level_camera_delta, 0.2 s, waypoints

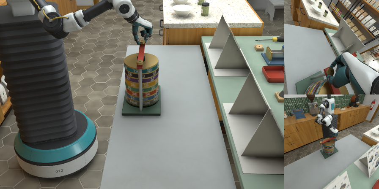R -15 610 1424, -1 100 -1, 82 1 57, 11, tips 13 29 123, 16 65 125, 7 44 70, -10 40 62, -21 39 56. Base. Camera 878, -1 54 84, 100 2 0

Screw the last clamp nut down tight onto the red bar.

R500499501500551499489t505522492i504475490m500500497r500500497l500500498 B500500500
